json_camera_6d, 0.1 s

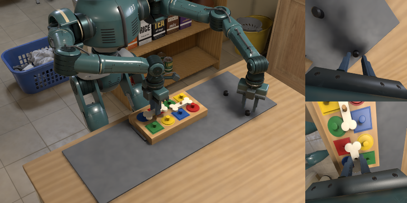R 11 32 1473, 2 76 65, 59 52 -62, 21. L 390 23 1542, 1 76 65, 91 27 -33, 33. Base. Camera 1073, -2 -76 -65
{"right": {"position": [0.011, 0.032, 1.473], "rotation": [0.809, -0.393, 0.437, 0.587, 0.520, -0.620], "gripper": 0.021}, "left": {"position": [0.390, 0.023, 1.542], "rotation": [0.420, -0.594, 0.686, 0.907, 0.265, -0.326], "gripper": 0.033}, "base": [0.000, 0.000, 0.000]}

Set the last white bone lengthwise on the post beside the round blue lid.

{"right": {"position": [0.011, 0.035, 1.476], "rotation": [0.809, -0.393, 0.437, 0.587, 0.520, -0.620], "gripper": 0.012}, "left": {"position": [0.390, 0.023, 1.542], "rotation": [0.420, -0.594, 0.686, 0.907, 0.265, -0.326], "gripper": 0.033}, "base": [0.000, 0.000, 0.000]}
